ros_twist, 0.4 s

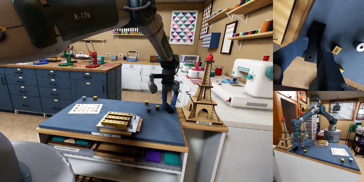R 743 -144 30, 1 0 -100, -48 88 0, 29. Base. Camera 11 -259 340, 89 35 -30, 38 -92 3

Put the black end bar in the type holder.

twist: {linear: {x: -0.015, y: 0.004, z: 0.095}, angular: {x: 0.01, y: 0.01, z: -0.22}}
gripper: {position: 0.000}
cmd_vel: {linear: {x: 0.000, y: 0.000}, angular: {z: 0.000}}
